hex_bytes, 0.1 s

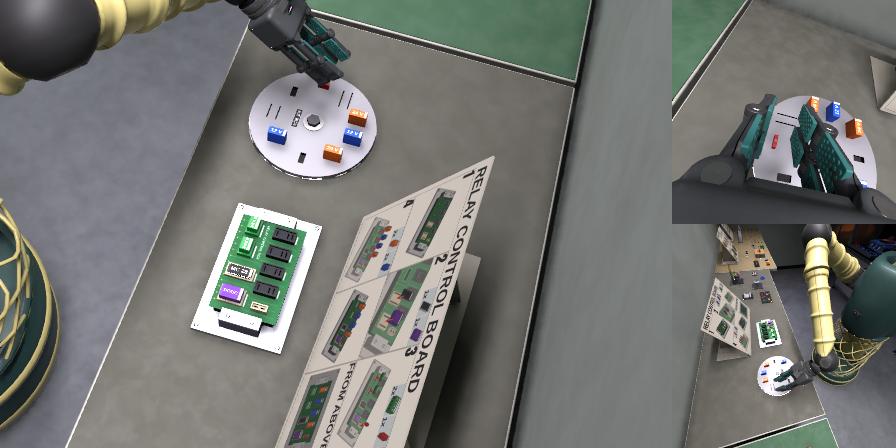R 92 1219 985, 72 66 -21, -28 0 -96, 30. Camera 1296, 7 87 49, 100 -8 0

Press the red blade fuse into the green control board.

7DA80181B800800800BB9
